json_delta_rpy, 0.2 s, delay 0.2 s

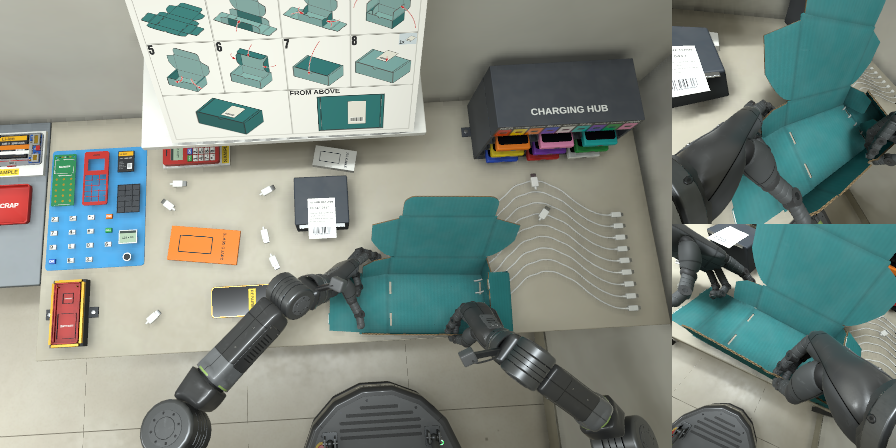R 423 -123 873, -20 33 -92, 98 3 -20, 0, tips 16 32 124, 23 44 123, 5 45 123, -10 43 56, -22 42 51. L 513 39 868, -44 -66 -61, -90 28 34, 96, tips 15 37 106, 21 -130 107, 4 -131 108, -10 -39 97, -21 -40 100. Base. Camera 421 124 1984, 22 -1 -98, -6 -100 0

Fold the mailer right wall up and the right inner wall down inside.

{"right": {"position": {"x": 0.0, "y": -0.3, "z": -0.1}}, "left": {"position": {"x": -2.0, "y": -12.5, "z": 0.4}, "ring": {"ring_x": 0.6, "ring_y": 2.7, "ring_z": -5.4}, "little": {"little_x": 0.4, "little_y": 1.2, "little_z": -2.5}}}
